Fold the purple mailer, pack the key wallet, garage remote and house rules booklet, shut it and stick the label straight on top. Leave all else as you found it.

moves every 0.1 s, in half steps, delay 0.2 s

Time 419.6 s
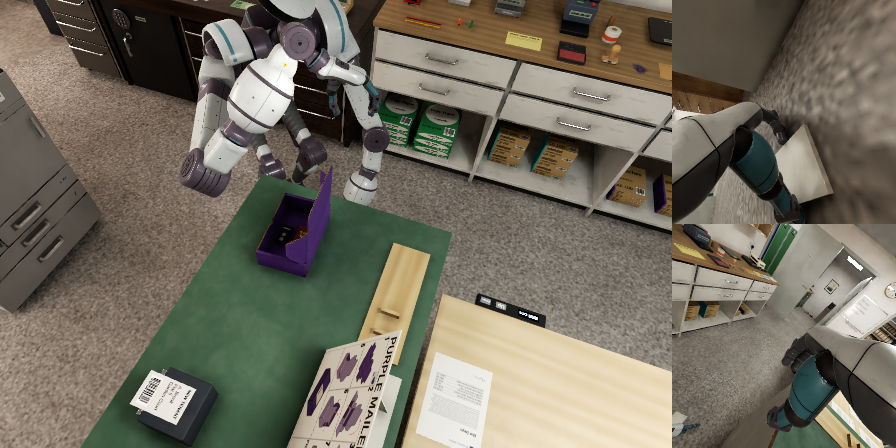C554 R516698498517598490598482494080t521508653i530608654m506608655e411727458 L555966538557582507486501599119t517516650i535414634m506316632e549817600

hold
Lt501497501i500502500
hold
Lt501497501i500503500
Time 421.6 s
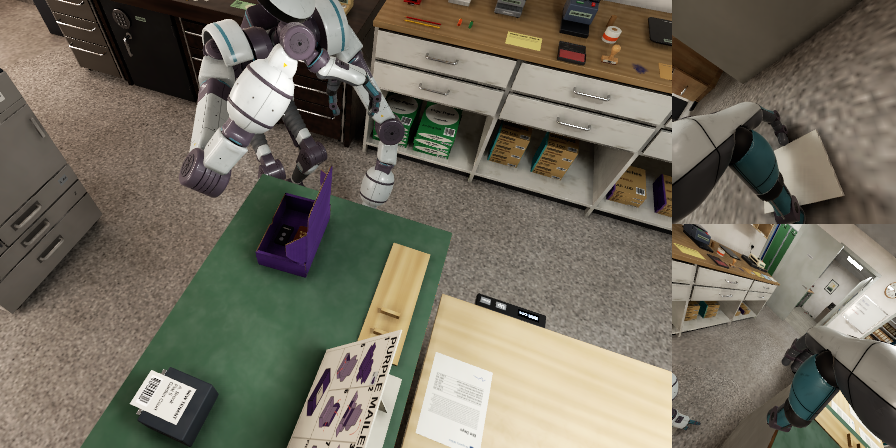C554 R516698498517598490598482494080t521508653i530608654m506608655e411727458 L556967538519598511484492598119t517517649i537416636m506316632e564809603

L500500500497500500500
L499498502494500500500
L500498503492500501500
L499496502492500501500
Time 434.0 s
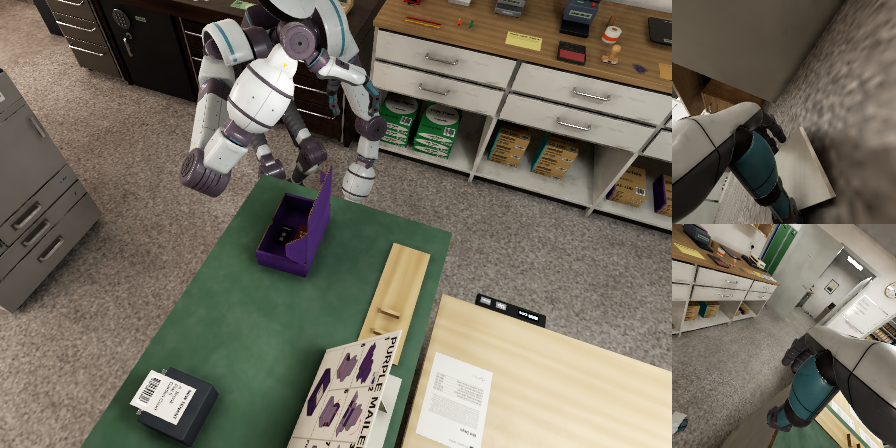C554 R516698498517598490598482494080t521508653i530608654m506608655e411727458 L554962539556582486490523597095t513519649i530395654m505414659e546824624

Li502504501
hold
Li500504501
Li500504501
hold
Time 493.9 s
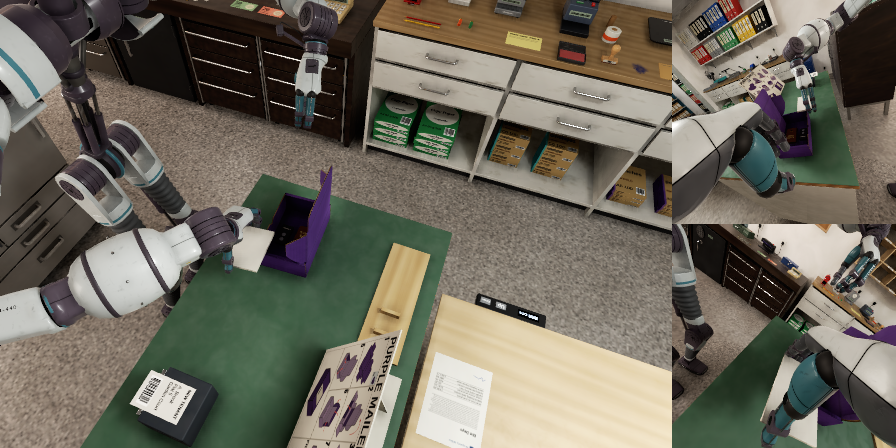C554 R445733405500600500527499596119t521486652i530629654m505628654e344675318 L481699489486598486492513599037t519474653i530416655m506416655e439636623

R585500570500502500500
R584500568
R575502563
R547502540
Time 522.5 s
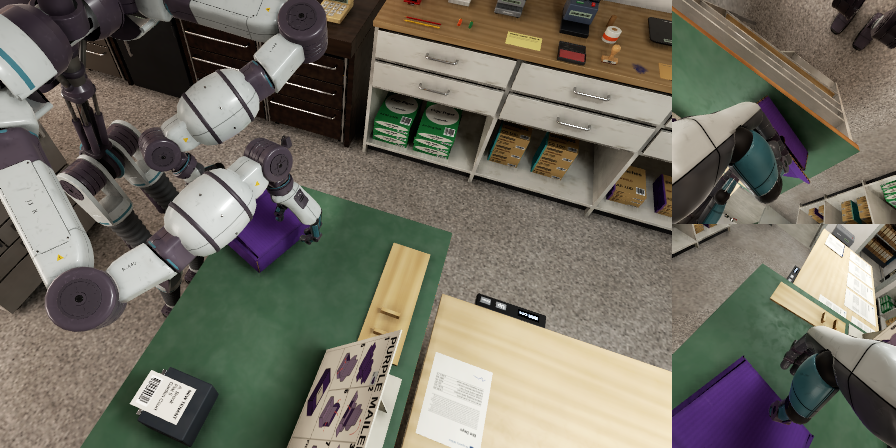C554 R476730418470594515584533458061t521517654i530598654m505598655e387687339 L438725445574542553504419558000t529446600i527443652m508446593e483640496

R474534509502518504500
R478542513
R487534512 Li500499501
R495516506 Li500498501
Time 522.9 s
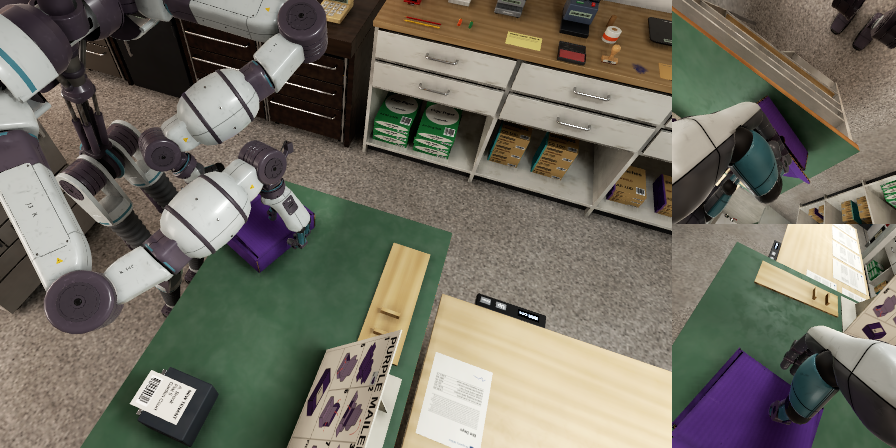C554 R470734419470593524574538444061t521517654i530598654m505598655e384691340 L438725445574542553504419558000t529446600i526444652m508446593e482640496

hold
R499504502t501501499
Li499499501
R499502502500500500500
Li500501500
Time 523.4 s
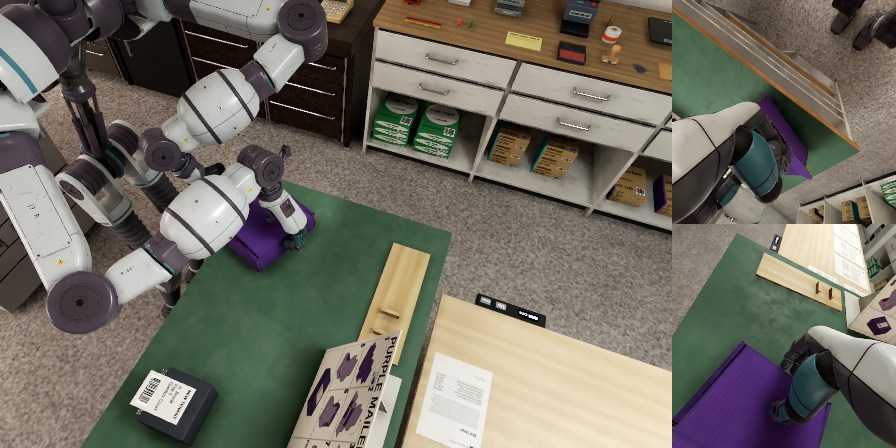C554 R468739420470592524573538443061t521517653i530598654m505598655e383693341 L438725444574542553504419558000t529445600i526442653m508446593e482640496

R500502500 L500500503i500501500
hold
Rt502501501
hold
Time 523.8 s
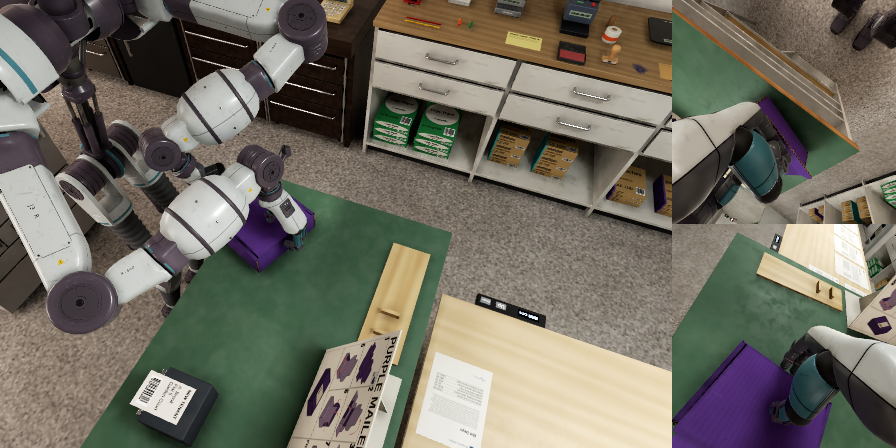C554 R468739420470592524573538443060t521517653i530598654m505598655e383693341 L438725445574542553504419558000t529446600i526440654m508446593e483640496

hold
L501486498
L507476495497498503500
L520480486495496509500
L532494477493494515500
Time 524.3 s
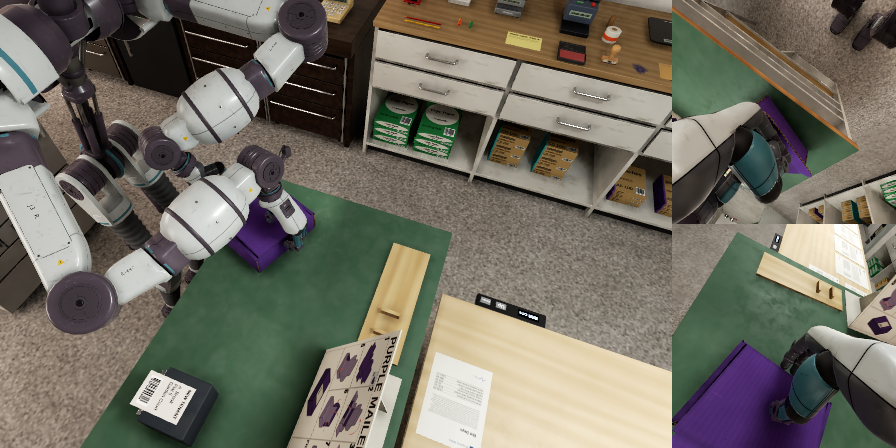C554 R468739420470592524573539443060t521518653i530598654m505598655e383693341 L438723445574542553504419558000t529446600i526440654m508446593e483640496

L540504481485498521500
L539506485478502526500
L534504494477504530500
L525502498478506532500
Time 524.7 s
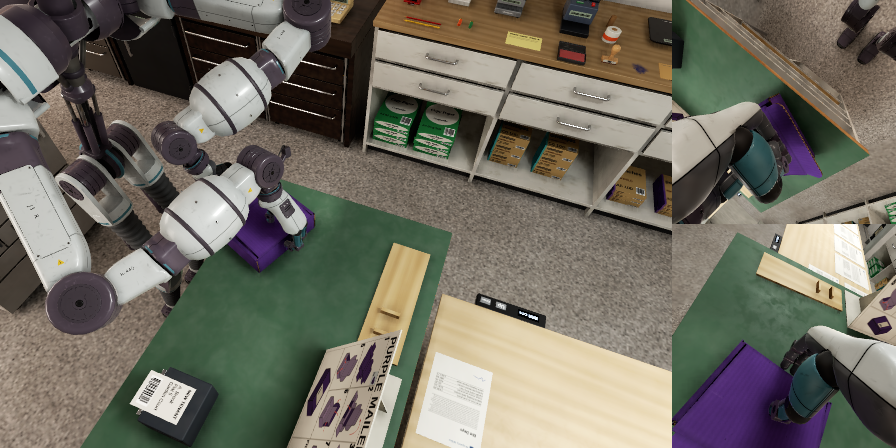C554 R468739420470592524573539443060t522518654i530598654m505598655e383693341 L444722441567554551512425565000t529446600i526440654m508446593e485638505

Rt500500499 L516500506481510531500
L508496512481512531500
L504496514481514531500
L504496517481516531500e490504602
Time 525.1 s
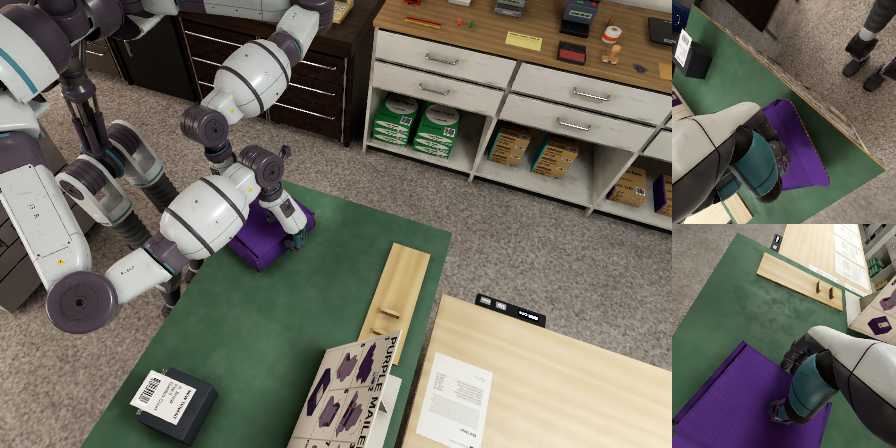C554 R468739421470592524573538443060t522518653i530598654m505598655e383693341 L449723440555574538531439573000t529446600i526440654m508446593e487640527

L504498517484516531500
L506498515487518534500
Rt500501501 L504502514490520533500
L502502513491520532500
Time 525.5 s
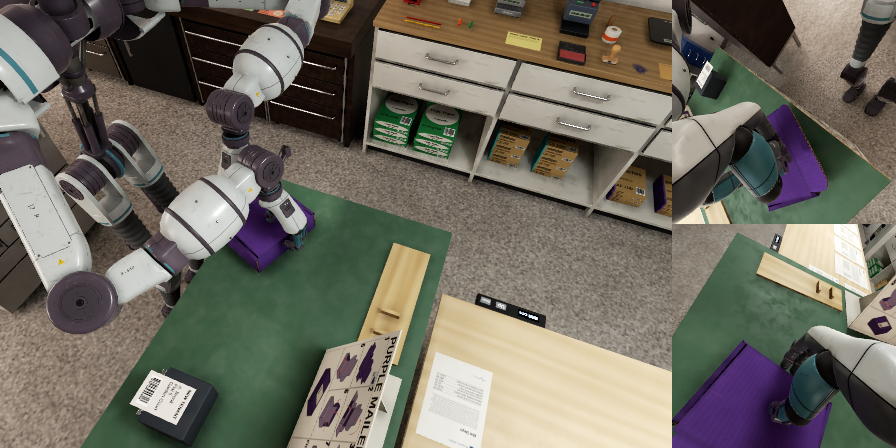C554 R468739421470592524573538443060t522517653i530598654m505598655e383693341 L449723442543587525548455575000t529446600i526440654m508446593e485640547

L494502510493524530500
Rt499500500 L488502508492526528500
L482502506489528522500
L479504500487528518500
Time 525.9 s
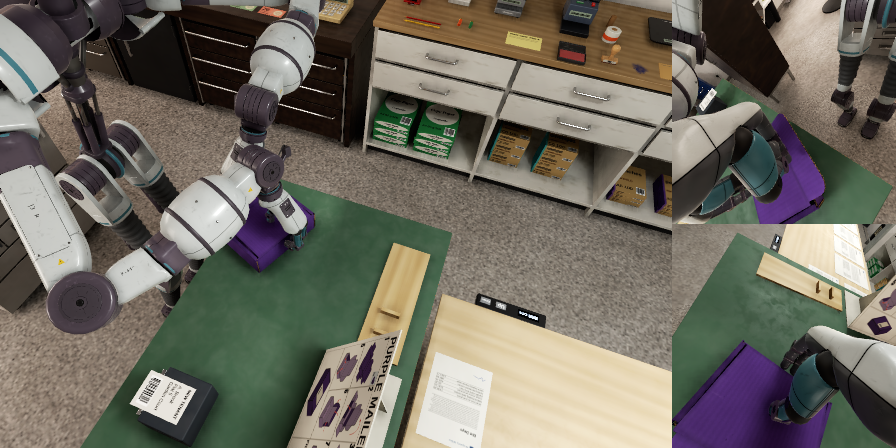C554 R468739421470592524573538443060t522518654i530598654m505598655e383693341 L448723444523596512570475567000t529446600i526440654m508446593e482643559

L477510496487526515500
L480518493485524511500e495524503
L484530500485520506500
L486540507484518500500
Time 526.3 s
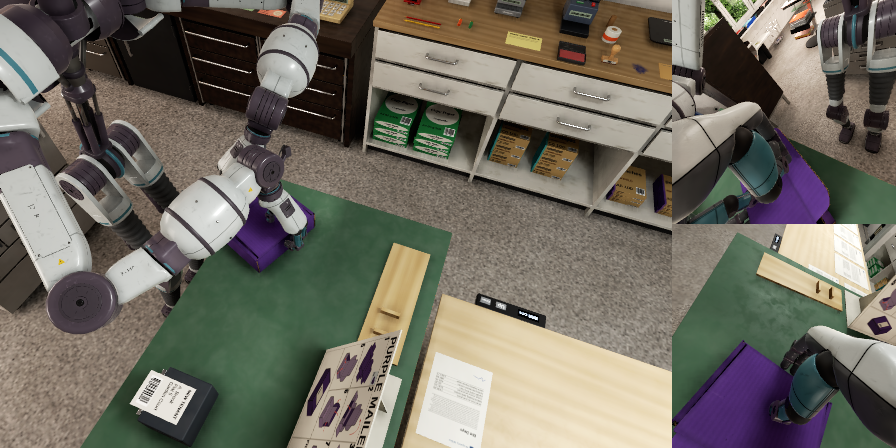C554 R468739421470592524573538443060t522518653i530598654m505598655e383693341 L443725444513599499584490553000t529446600i526440654m508446593e481648563

Rt499501500 L487548512487514497500
L490548512485512496500
L495548509487510494500
Rt501500500 L500548500488506492500
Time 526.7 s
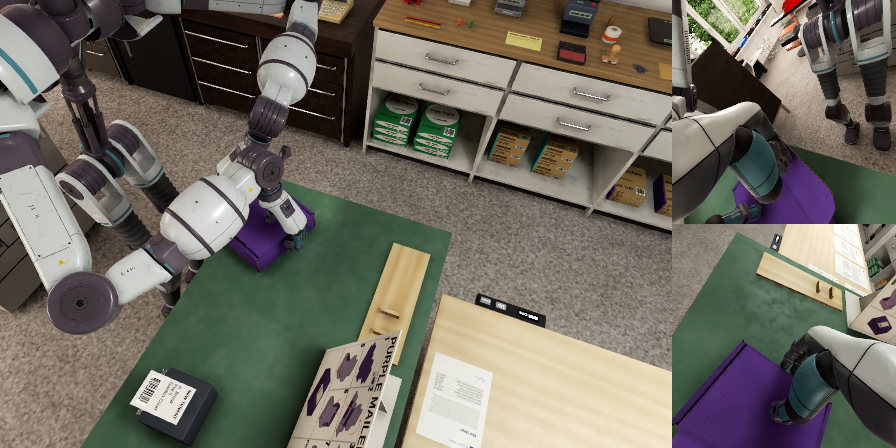C554 R468739421470592524573538443060t521518653i530598654m505598655e383693341 L440733444512598488590494543000t529446600i526441654m508446593e478654566

L511546491491504492500i500499500e493520502
L514546486492504494500e497518495
L508544494494506498500e495518496
R501502498502500501500i500499500 L494548508499506502500i500498501
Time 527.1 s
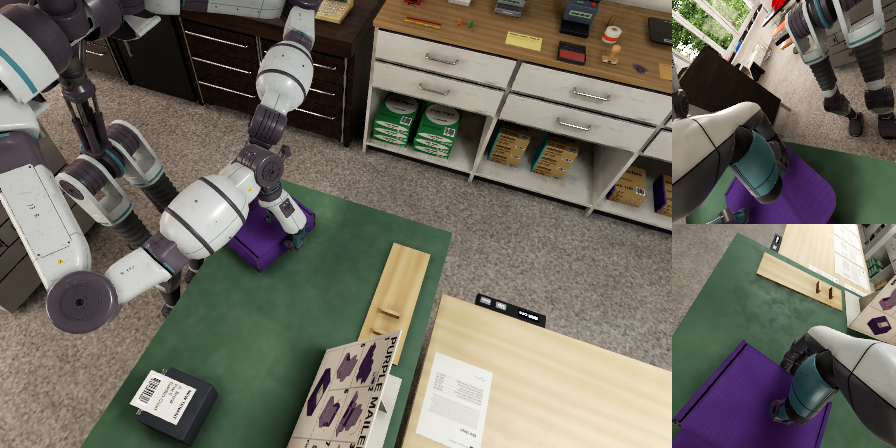C554 R468739421470592524573538443060t521518653i530599654m505598655e383693341 L441742444516596479592493540000t529446600i526441653m508446593e476660569

R504498498506500508500 L488538514502506501500i499497501
R507496495511500515500 L487518515503504503500i499497501
R511496491517500523500 L484496515505504504500i499498500
R512494489522500527500i500498500 L480480517503504505500
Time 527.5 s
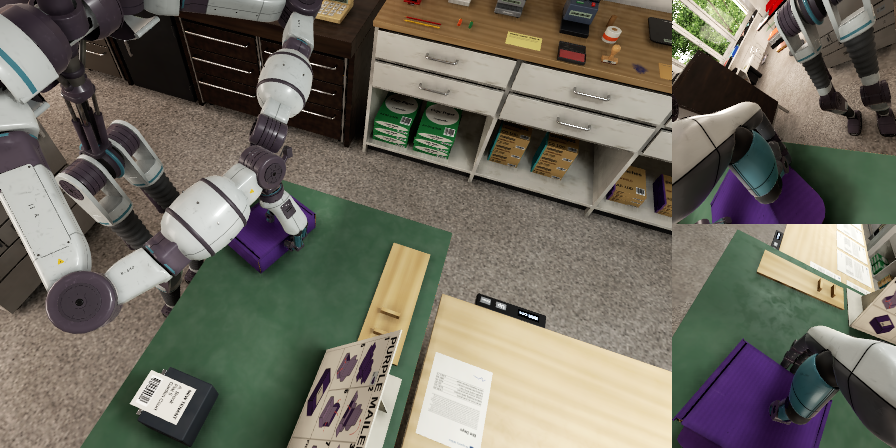C554 R468739420467591526571542444060t522518653i530599655m505599655e383693341 L439750445515596477593494535000t529446600i526440654m508446593e475663569

R512494489522500529500 L479474519503506505500i500501500
R512494489521500528500 L480474520505504504500
R508496494514500517500i500501500e515494504 L488484514503502503500
L496494505
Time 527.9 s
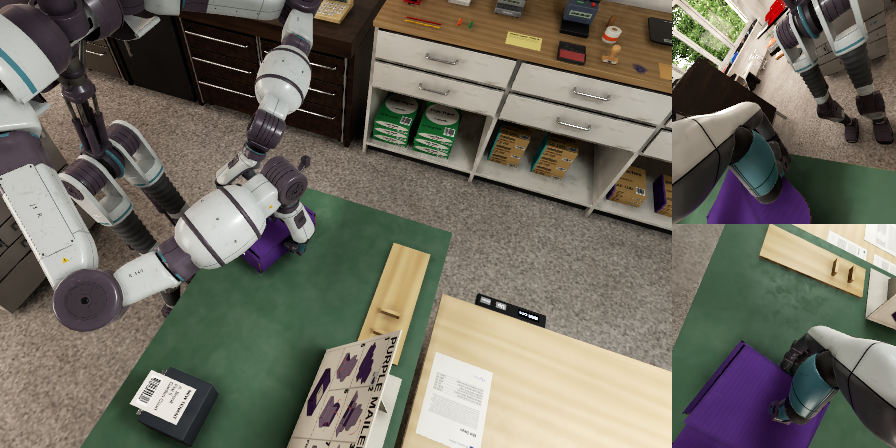C554 R469738419450578539561563452060t522518653i530598655m505599655e386693343 L435746449511597479595496532000t529446600i526440654m508446593e474662571

R498500499502500501500
Li500501500
hold
Ri500499500 L499500502502500501500
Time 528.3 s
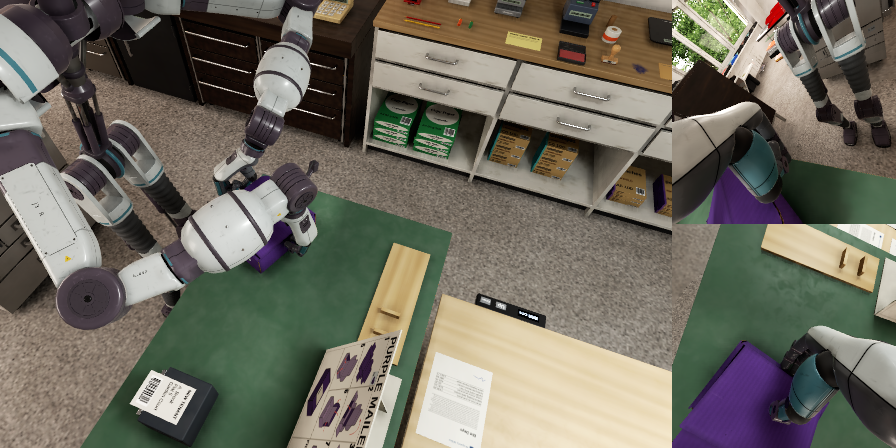C554 R470737418446573542558568455060t522518653i530599655m505599655e388692343 L434744450510597480595497532000t529446600i526440654m508446593e474661572

R504500498500496500500 L489492509508490509500
R508500496500494500500 L483482517517480517500
L484478515522476521500e503486503
R502502501500498500500 L491478511520474522500
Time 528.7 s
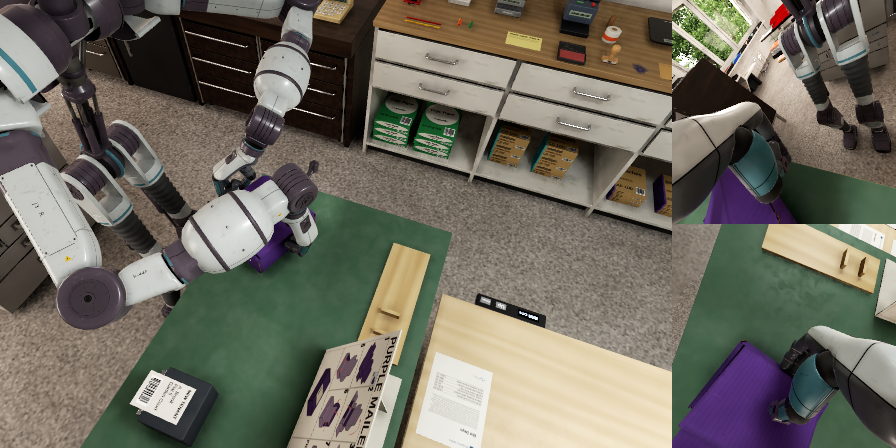C554 R470737418445573541558568456060t522518653i530598655m505599655e388692343 L433743452507598484593499536000t529446600i526440654m508446593e474661572

L496476502519472521500
L498474499517472520500
L504472495516470519500
L509472492513468519500
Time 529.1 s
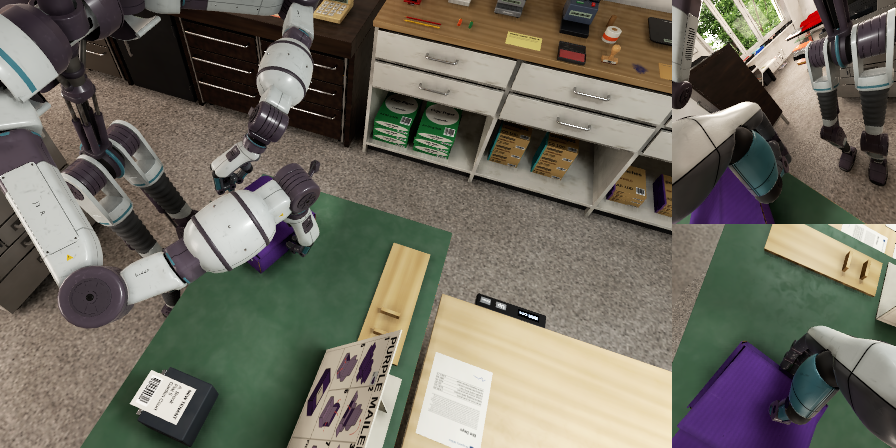C554 R471737418445573541559569457060t522518653i530598655m505599655e389691344 L430738454493600498584507554000t529446600i526440654m508446593e474659573

L514474486510466516500e498490512
L520480480508466515500e499490510
L526492475504472511500e499498504
L532504472499478504500e499504502
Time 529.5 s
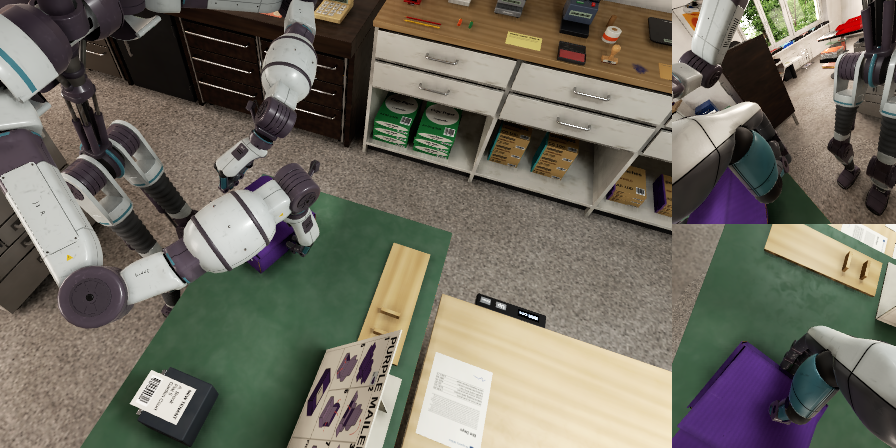C554 R471737418445573541559568457060t522518653i530598655m505599655e389692344 L432732452480598504568511572000t529446600i526440654m508446593e474657574

L532512472496484499500e500508497
L529512475495490496500e501506493
L528508476495494493500e502502491
L527504478495496490500e504496493
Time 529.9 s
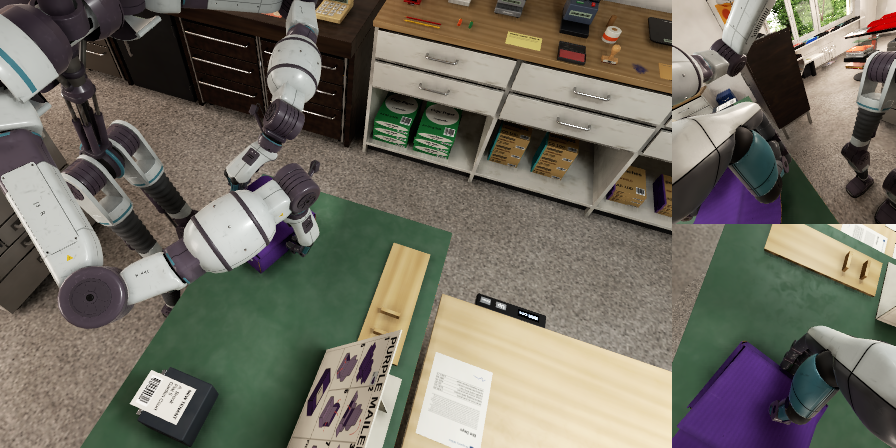C554 R471737418445573540559568457060t522518653i530598655m505599655e389692344 L438733446477597501556513582000t529446600i526440654m508446593e474658574

R497502500 L519502484496496492500
Rm501498500
Ri500497500 Li500499500
Ri500496500m500497499
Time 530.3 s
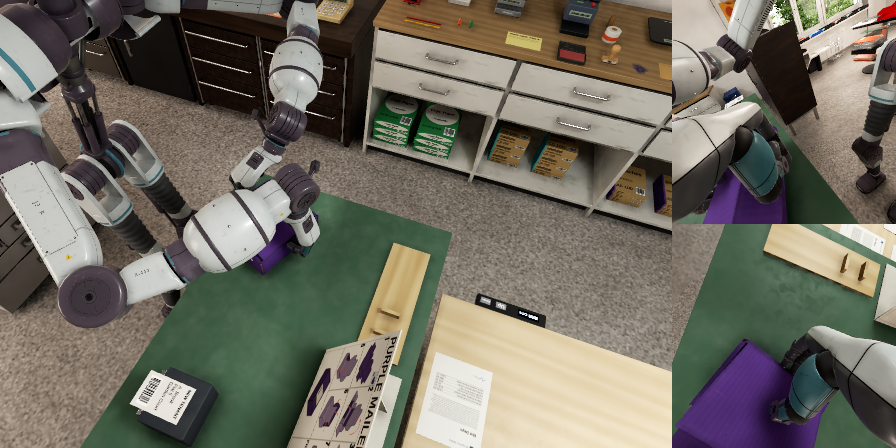C554 R471737418445573540559568457062t522518653i530600655m506600655e389691344 L442734443481598498555512583000t529446600i526441653m508446593e475658572

Rm500497499 L505500497498500499500
Ri500495500 L515496489496502492500i499498501
L524494481494504485500
Rm500497500 L524492478493510478500
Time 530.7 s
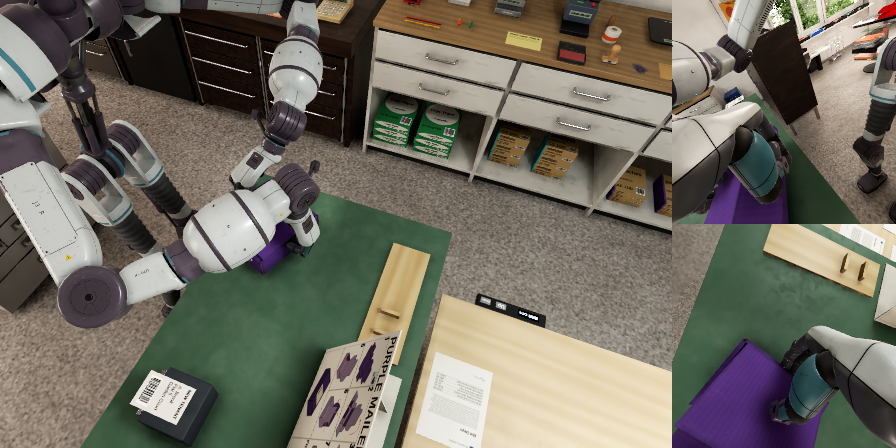C554 R471737418445573540559568457061t522518653i530600655m506600654e389691344 L442734442482598497555512583000t529446600i526441653m508446593e475657572

Ri499495500 L520494480491514474500
Rt500499500m500501500 L514494483489516473500
L513494485488518474500
L510498488488520474500e508486491
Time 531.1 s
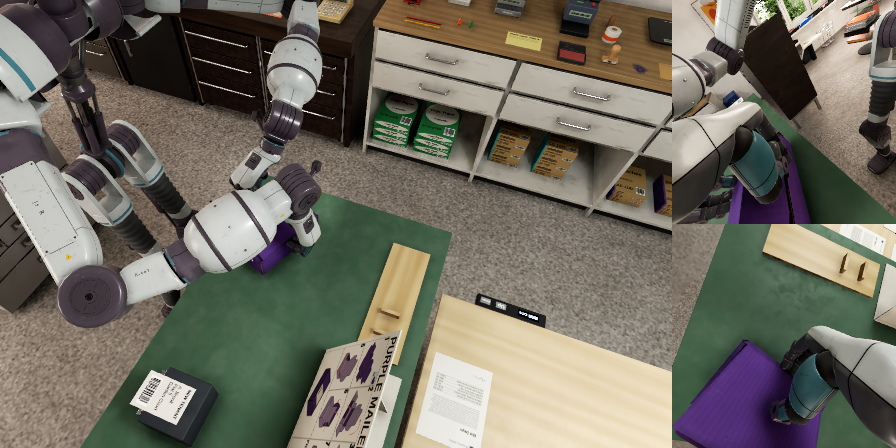C554 R472736417445573541559569457059t521518653i530598655m506597654e389691344 L446733439495600493561508579000t529446600i526441653m508446593e476656570

L511500491489520473500
L509502492488522474500
Ri501499499 L506500492488520477500
Rt501502500i501500499 L505498494492514485500
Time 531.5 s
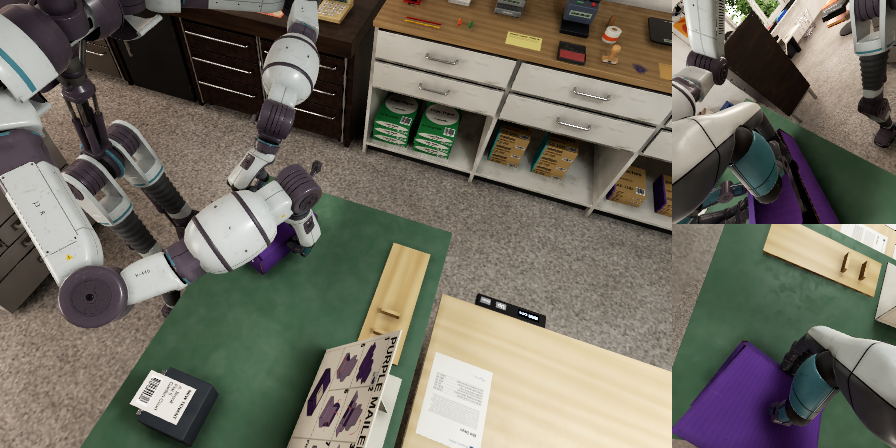C554 R471736417444572541558569458060t521516653i529596655m506598654e389691344 L449734436514598484573500568000t529446600i526439654m508446593e477654568

Rt501503501i501501500 Li500500499
Ri500502501 L504496498
Ri500502501
Rt502504500i500502500 Li500499500
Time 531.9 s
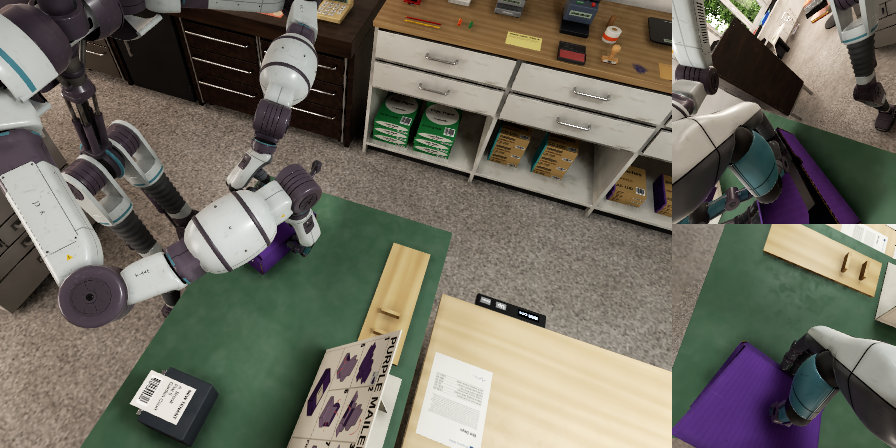C554 R471736417444572541558569458060t521516653i530596654m506598654e389691344 L449734435521595478579497562000t529446600i526439654m508446593e477654568

hold
R493510505495500496500 L500498500500502497500
R491510508491500489500 L499504502495510493500
R487512510486498483500t502505500 L497510503492516488500
R485514511483498477500t502506500 L495510506490518487500i499499500
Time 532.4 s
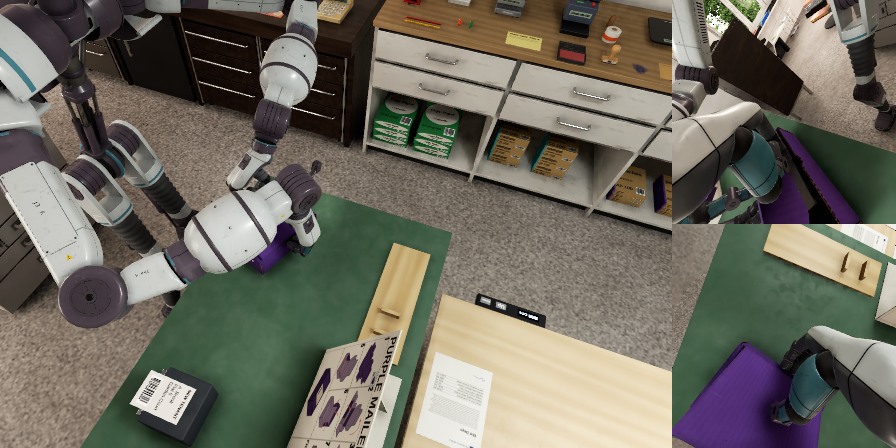C554 R471736417445572541559569457062t521516653i530598655m506598654e389691344 L449734435521595478579497561000t529446600i526440654m508446593e477654568

R484514513481500476500 L494506508491518489500
R487510510481500476500 L491504511494516495500
R491510508481500476500t501505499 L488502514496516499500
R492510506484500479500t501504499 L479492522496520505500i499498500
